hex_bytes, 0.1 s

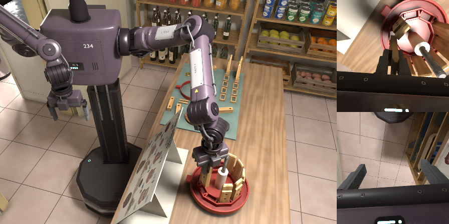R -362 759 748, 0 100 0, 100 0 3, 110. L 153 822 557, 1 100 0, 93 -1 36, 15. Base. Camera 1856, 1 70 72, 100 -2 0

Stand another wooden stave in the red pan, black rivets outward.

7FC8008018008008000007FE7FF87C800800800FFF800800800
